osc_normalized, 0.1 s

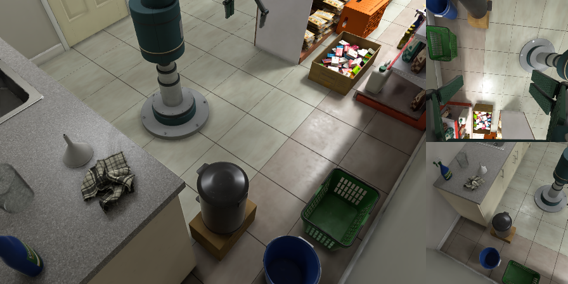R 468 -431 1047, -1 -3 -100, -76 65 -1, 164. Camera 249 -1735 1837, 2 61 -79, 100 -7 -3

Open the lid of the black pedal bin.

[-0.049, -0.073, -0.025, -0.022, -0.033, 0.014, -0.51]
